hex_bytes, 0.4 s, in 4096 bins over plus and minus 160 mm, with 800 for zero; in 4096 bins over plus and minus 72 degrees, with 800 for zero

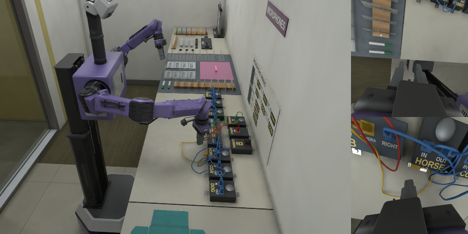R 123 877 1127, -1 100 0, 38 0 -93, 0. L -89 687 1811, 19 96 -23, -12 -21 -97, 28. Base. Camera 951, 0 54 84, 100 0 0

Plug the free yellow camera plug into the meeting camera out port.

8B988B9507FF8099CEFFF800800800800800800B46800800800
